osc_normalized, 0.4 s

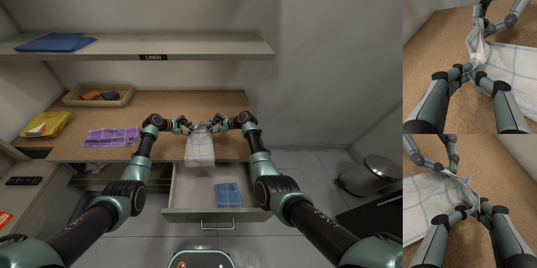R 725 -48 869, 46 65 -60, 89 -34 32, 0, tips 0 -4 146, 12 6 148, -12 4 147. L 715 57 865, 47 -65 -60, -88 -35 -32, 0, tips 0 7 146, 12 -3 147, -12 -5 148. Base. Head 0 48. Camera 134 0 1465, 67 0 -75, 0 -100 0

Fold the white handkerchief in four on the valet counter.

[-0.074, -0.002, 0.047, -0.082, -0.138, 0.175, 1.00, 0.000, 0.000, 0.000, 0.000, 0.000, 0.000, 0.000, 0.000, 0.000, -0.061, -0.003, 0.055, 0.084, -0.135, -0.173, 1.00, 0.000, 0.000, 0.000, 0.000, 0.000, 0.000, 0.000, 0.000, 0.000, 0.000, 0.000, 0.000, 0.000, 0.000]
